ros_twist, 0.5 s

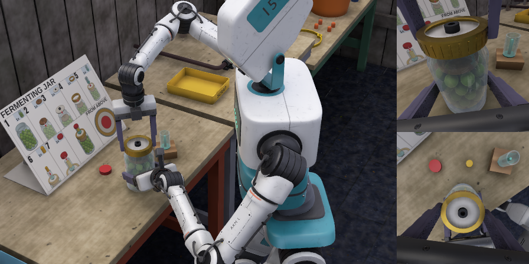R 447 -151 966, 0 0 -100, -98 -21 0, 91. L 448 -152 856, 43 -78 -45, -88 -48 0, 97. Base. Camera 277 1399 2129, -1 -81 -59, -100 3 -1

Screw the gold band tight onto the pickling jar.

right_twist: {linear: {x: 0.000, y: 0.000, z: 0.000}, angular: {x: -0.01, y: -0.01, z: -0.71}}
right_gripper: {position: 0.103}
left_twist: {linear: {x: 0.000, y: 0.000, z: 0.000}, angular: {x: 0.00, y: 0.00, z: 0.00}}
left_gripper: {position: 0.088}
cmd_vel: {linear: {x: 0.000, y: 0.000}, angular: {z: 0.000}}
